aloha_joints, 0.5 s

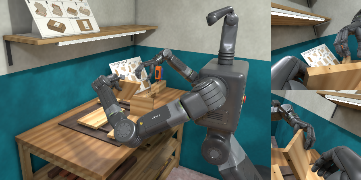R joints 42 47 -16 107 94 -71 -7, 467 -183 286, 4 49 -87, 65 64 39, 35, tips 15 21 124, 21 72 125, 4 72 125, -12 72 122, -27 74 109. L joints 54 22 -37 84 98 -57 -19, 532 -19 263, -10 -68 -72, -52 66 -55, 11, tips 16 -32 124, 21 -58 125, 4 -58 125, -12 -57 122, -28 -55 109. Torso joints 314. Base. Camera -106 1038 689, 43 -84 -34, -88 -47 3
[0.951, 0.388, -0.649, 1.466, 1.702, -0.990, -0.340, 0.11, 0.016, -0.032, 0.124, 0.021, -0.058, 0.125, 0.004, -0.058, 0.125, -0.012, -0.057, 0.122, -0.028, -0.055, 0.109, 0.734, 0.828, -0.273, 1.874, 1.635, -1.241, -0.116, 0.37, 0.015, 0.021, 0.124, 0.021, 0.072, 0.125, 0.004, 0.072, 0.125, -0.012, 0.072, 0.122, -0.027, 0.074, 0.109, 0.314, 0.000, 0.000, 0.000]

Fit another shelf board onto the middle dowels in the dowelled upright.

[0.997, 0.454, -0.764, 1.692, 1.460, -0.994, -0.301, 0.00, 0.017, -0.052, 0.118, 0.021, -0.047, 0.121, 0.005, -0.053, 0.123, -0.012, -0.054, 0.121, -0.028, -0.055, 0.109, 0.802, 0.837, -0.388, 1.918, 1.623, -1.406, -0.330, 0.37, 0.015, 0.021, 0.124, 0.021, 0.072, 0.125, 0.004, 0.072, 0.125, -0.012, 0.072, 0.122, -0.027, 0.074, 0.109, 0.314, 0.000, 0.000, 0.000]
